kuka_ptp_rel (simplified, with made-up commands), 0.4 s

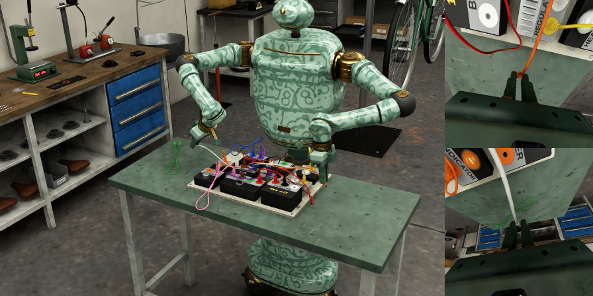R joints 100 24 -117 91 -139 126 116, 462 -247 1007, -12 -59 -80, 99 -12 -6, 10. L joints 78 59 -92 116 103 -101 -2, 405 290 958, 2 10 -100, -100 3 -2, 11. Torso joints 396. Base. Camera 1938 888 1877, -75 -51 -43, -54 84 -5

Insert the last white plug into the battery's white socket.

R: PTP_REL {A1 -1.80, A2 -4.71, A3 12.95, A4 -3.96, A5 6.80, A6 1.19, A7 7.85}
R: GRIP(0.4)
L: PTP_REL {A1 -2.34, A2 9.56, A3 6.70, A4 2.30, A5 7.66, A6 12.21, A7 -15.03}
L: GRIP(0.4)
